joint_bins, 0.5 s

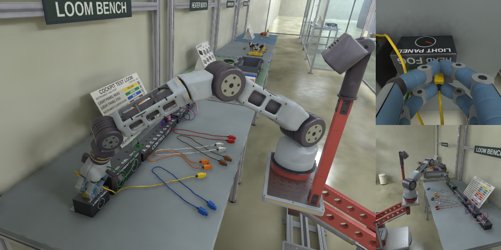R joints -40 55 61 -18 48 -40, 928 466 91, 37 0 -93, 0 100 0, 0, tips 18 -3 146, 18 7 147, -18 10 146, -18 -8 146. Torso joints 415. Base. Camera 420 1015 679, 28 -86 -44, -94 -33 4

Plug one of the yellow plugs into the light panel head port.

128 126 126 129 132 126 20 128 110 133 128 147 134 128 145 134 128 109 135 128 128 128 128
